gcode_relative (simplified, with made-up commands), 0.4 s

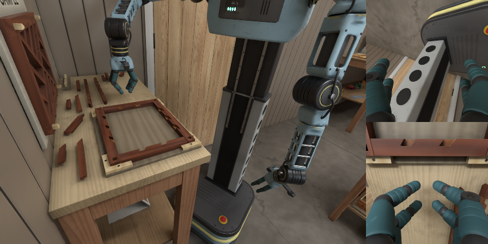R 336 -366 934, -1 0 -100, 92 -40 -1, 18, tips 19 -17 131, 19 17 131, -19 16 131, -19 -17 131. L 26 232 562, -51 -32 -80, 84 -37 -39, 112, tips 19 66 131, 19 -66 131, -19 -66 131, -19 66 131. Base. Camera 760 237 1220, -70 -49 -52, -60 80 6

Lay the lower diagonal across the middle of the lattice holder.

T1 G91 G1 X2.7 Y-112.1 Z-2.4 A0.3 B-0.3 C0.6 S19.4
T2 G91 G1 X0.0 Y-0.3 Z0.2
